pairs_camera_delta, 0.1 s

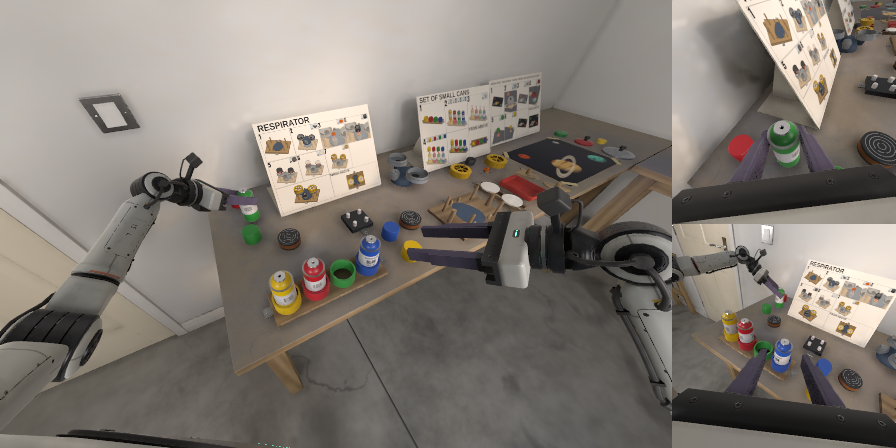R 172 37 450, -68 2 73, 59 -57 57, 63. L -288 -83 721, 43 -3 90, 84 38 -39, 51. Base. Head 6 45. Camera 532, 0 -71 -71

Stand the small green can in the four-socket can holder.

R: position x=+0 y=+0 z=+0 | L: position x=+16 y=-17 z=-35 rotation rx=+0.2 ry=+1.3 rz=+1.2 grip=-10
